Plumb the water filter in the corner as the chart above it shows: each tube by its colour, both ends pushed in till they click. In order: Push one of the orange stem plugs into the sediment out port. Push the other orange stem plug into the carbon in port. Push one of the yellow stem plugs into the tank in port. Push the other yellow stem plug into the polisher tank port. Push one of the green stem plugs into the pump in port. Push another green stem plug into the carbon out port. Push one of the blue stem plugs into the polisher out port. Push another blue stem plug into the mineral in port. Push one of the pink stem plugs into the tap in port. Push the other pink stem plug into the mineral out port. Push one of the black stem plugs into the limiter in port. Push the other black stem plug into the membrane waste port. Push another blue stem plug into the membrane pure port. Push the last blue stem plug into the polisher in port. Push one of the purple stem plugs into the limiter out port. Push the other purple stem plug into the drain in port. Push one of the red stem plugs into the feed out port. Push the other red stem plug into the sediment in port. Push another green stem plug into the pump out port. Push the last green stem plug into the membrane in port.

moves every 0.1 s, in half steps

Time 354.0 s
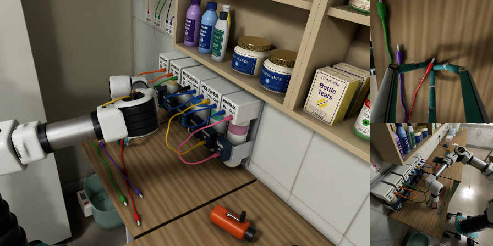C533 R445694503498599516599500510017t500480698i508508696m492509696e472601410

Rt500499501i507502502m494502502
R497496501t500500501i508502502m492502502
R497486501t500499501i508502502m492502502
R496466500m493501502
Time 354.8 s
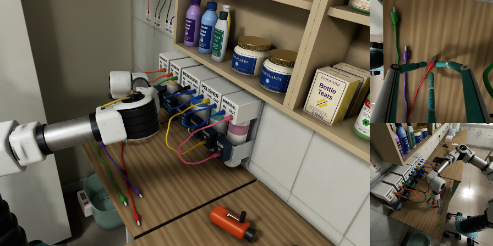C533 R443687503494597522599503515029t500479700i518511699m482511700e473599405

R475484483525482517500
R470492480526482515500
R468498479526482515500
R468500479526482515500i500500501
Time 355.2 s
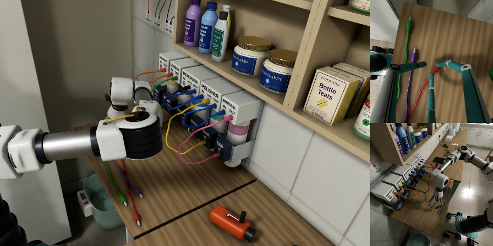C533 R439685500483592534596508526030t500478699i519511699m482511700e476604393

R466502478527482513500
R466500478527482513500
R462502478529482514500
R460502477529482514500
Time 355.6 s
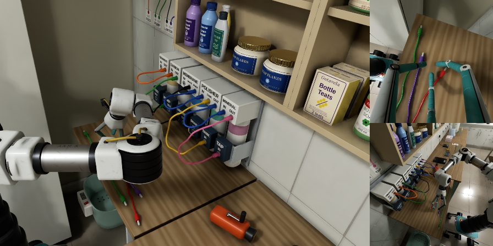C533 R433685498472585545593511536030t500478699i519511700m482511700e478612382

R460502477526486511500
R459502479521488508500
R462500482
R472500488507496504500
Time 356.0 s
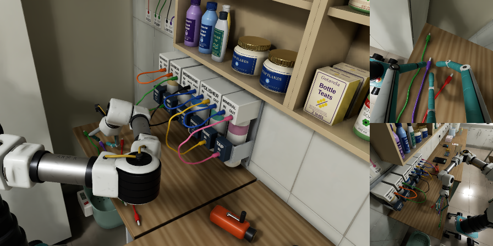C533 R427685495466578552590510543030t500478699i519511700m482511700e477619373

R482498494
hold
R494498499
hold
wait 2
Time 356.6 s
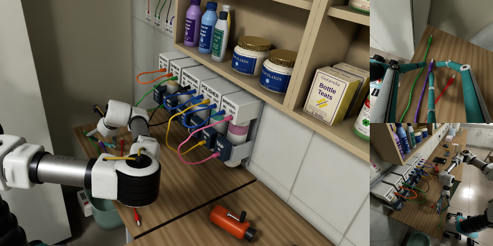C533 R425685494465578553589511544030t500478699i519511700m482511700e477620372

R496514507e500502504
R496528514
R495542520
R497548521
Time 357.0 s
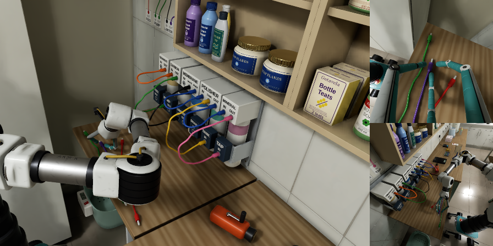C533 R425690496465578552589511544030t500478699i519511700m482511700e477620374

R495546516
R497542510t500502500i498499500m502498500
R495534504t500504499i494497498m501498500
R495528504t500511497i485492495m505495499
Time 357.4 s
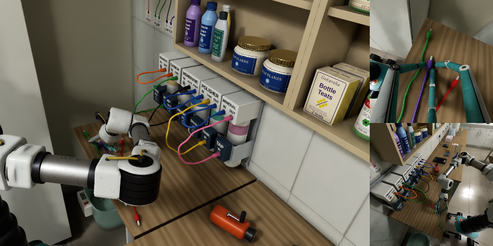C533 R425695498466578553590510543015t500480699i514508699m498505694e477624376

R494520503t500522492i473485488m512489494
Rt500533486i465479480m522482487
Rt500533486i466480480m524480485
Rt500532487m524479486
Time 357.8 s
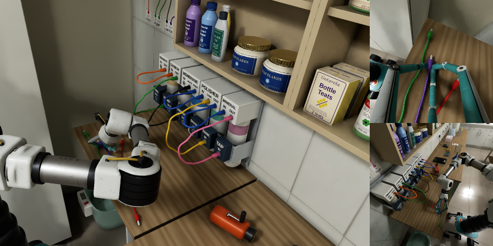C533 R425695498465577553589511544007t500484697i507504696m500505693e477624377

Ri466480480m523479486
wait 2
R499490502499504497500
R500468500499508497500
R509448496499518497500t500531488m525480485
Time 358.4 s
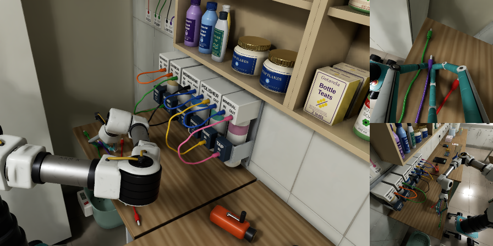C533 R425695498466578553590511542007t500484697i507504696m500505693e477624377

R518436492501528498500t500528490i469482482m522482487e498448467
R541444485501536498500t500520494i477486488m514486492e496448451
R559458481500544500500i476486488m514486493
R575468478500548500500
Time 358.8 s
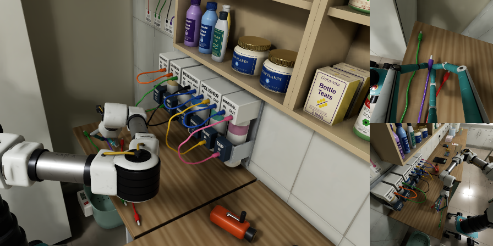C533 R431686496476578558596510526007t500484698i507505696m500506694e477616371

R577474478500550500500
R572476475500552500500i476485487
R565472471500552500500t500522492i474484485m517485490
R557468466500552500500t500525490i470482482m521483487
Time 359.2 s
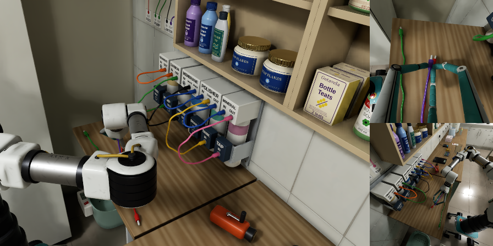C533 R444682493492577563599511499007t500484698i507505697m500506694e475611363

R548462461500552500500t500529488i466480479m524480485
R541458457498552499500t500530488i465479478m526479484
R535456455498552499500e487466470
R534456462498552499500e490466481
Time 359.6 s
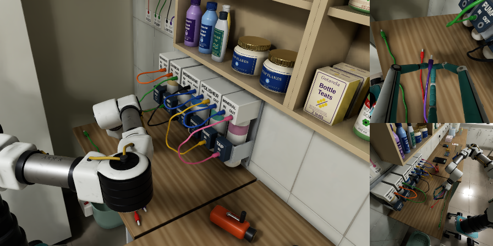C533 R453677486510577562595511471007t500485698i507504697m501506694e474606358

R534460469500550500500e491472492
R533468482500546500500e499474502
R533476491500542500500
R531480502498538499500t500522492i472483484m517484490
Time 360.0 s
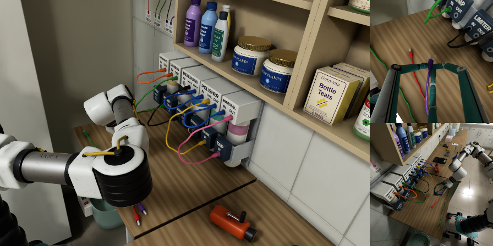C533 R460671481525577558585511448007t500485698i507504697m501506694e473602358

R532486509498536499500t500519493i475485486m514486492
R536490518499536497500
R538494526501536498500t500520494
R539494532501536498500
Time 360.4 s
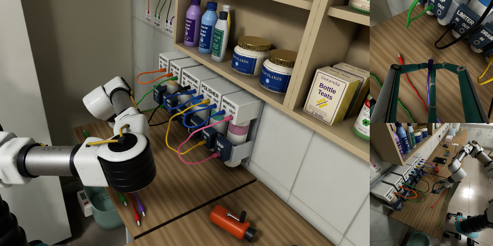C533 R467670483536577552573511432007t500484698i507504697m500506694e474599365

R542496536500536500500
R545496538500534500500
R547498539500534500500
R549498540501534498500
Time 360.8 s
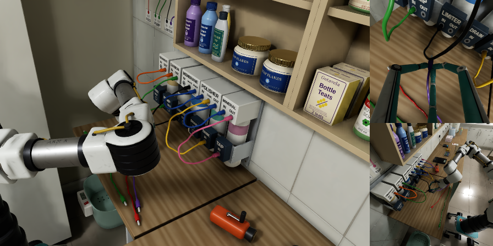C533 R475670488545578544559511420007t500484698i507504697m500506694e475598375

R549498542499534497500e503494566
R555498545499534497500e500496569
R560498548499534497500t500524491i475486488m516485492e498494568
R565498551501534498500
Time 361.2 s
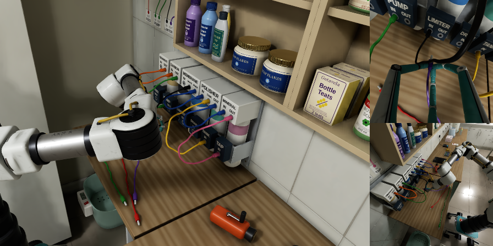C533 R484670494553577535543511410007t500484698i507505697m500506694e475597387

R569498553501530498500t500527489i471483485m520483489
R566500550501522498500t500524491i475484487m516484491
R558498543
R540496530i474484487
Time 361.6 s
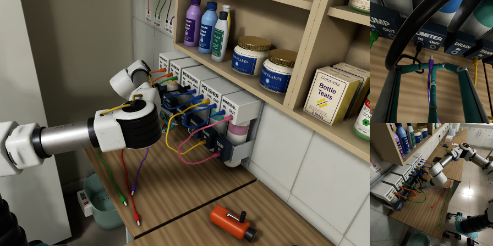C533 R495670501557577527531511405008t500486698i508506697m501507694e475598396

R522496517
hold
R502498504
hold
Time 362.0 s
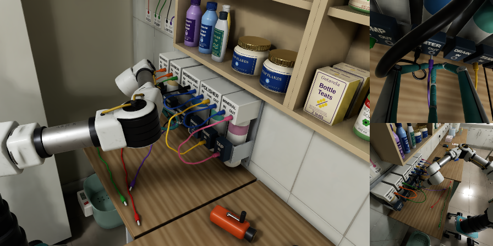C533 R498670503558577527530511405008t500486698i508506698m500507695e475598398

hold
hold
hold
R497498501
R500498507499504502500
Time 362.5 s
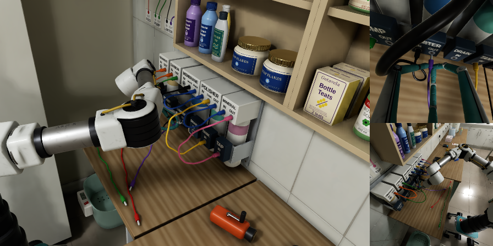C533 R498670504558577527530511405008t500486698i508506698m500507695e475599398

R502498513499510502500
R507498516
R509498517
R512496511
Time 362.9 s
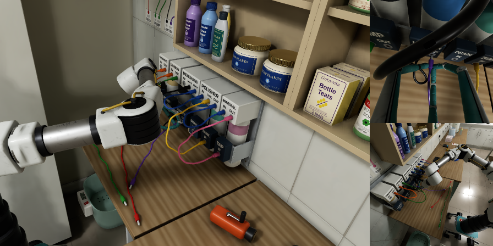C533 R500670505558577525526511404008t500486698i508506698m500507695e474599401

R511496509
hold
Rt500525491i472483485m519482489
Rt500528489i469480482m523480486
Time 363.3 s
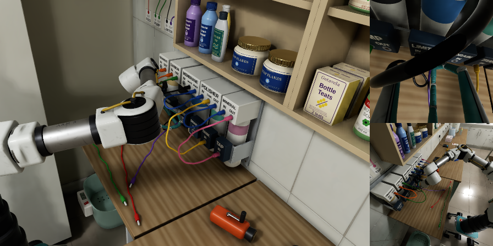C533 R501670506558578524526511404008t500486698i507506698m500507695e474599402

Rt500531487i465478479m526477483
Rt500533485i463477477m528476481
hold
R503498506
